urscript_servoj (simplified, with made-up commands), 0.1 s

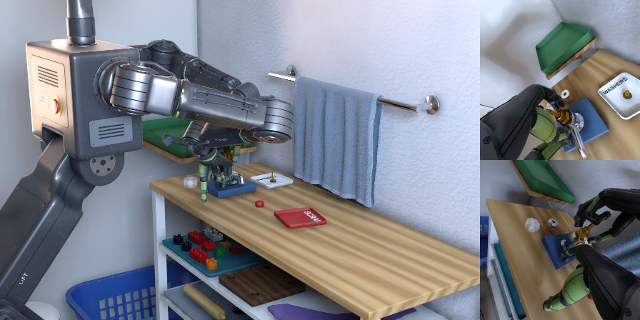R joints 75 27 -110 119 -159 64 -96, 389 7 35, 6 4 -100, 86 50 7, 92, tips 15 -7 124, 24 101 125, 6 100 125, -10 40 66, -21 39 60. L joints 89 3 -107 76 80 -108 158, 486 59 108, 0 1 -100, -8 -100 -1, 39, tips 15 -20 124, 24 -73 125, 6 -74 125, -10 -41 61, -22 -40 55. Torso joints 386. Base. Camera -692 -1605 681, 57 78 -28, 81 -59 0
right: servoj([1.3004, 0.4682, -1.9208, 2.0845, -2.7733, 1.1155, -1.6686])
right: rq_move(10)
right: set_thumb([0.015, -0.007, 0.124])
right: set_index([0.024, 0.101, 0.125])
right: set_middle([0.006, 0.100, 0.125])
right: set_ring([-0.010, 0.040, 0.066])
right: set_little([-0.021, 0.039, 0.060])
left: servoj([1.5606, 0.0536, -1.8662, 1.3287, 1.3881, -1.8905, 2.7532])
left: rq_move(152)
left: set_thumb([0.015, -0.020, 0.124])
left: set_index([0.024, -0.073, 0.125])
left: set_middle([0.006, -0.074, 0.125])
left: set_ring([-0.010, -0.041, 0.061])
left: set_little([-0.022, -0.040, 0.055])
set_torso([0.386])
set_base([0.000, 0.000, 0.0000])

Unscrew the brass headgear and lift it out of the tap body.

right: servoj([1.2998, 0.4647, -1.9253, 2.0720, -2.7464, 1.1088, -1.6759])
right: rq_move(15)
right: set_middle([0.006, 0.096, 0.126])
left: servoj([1.5885, 0.1007, -1.8923, 1.4633, 1.2991, -1.8215, 2.6143])
left: rq_move(150)
left: set_thumb([0.015, -0.019, 0.124])
left: set_index([0.024, -0.074, 0.125])
left: set_ring([-0.010, -0.041, 0.063])
left: set_little([-0.022, -0.040, 0.057])
set_base([0.000, 0.000, 0.0003])
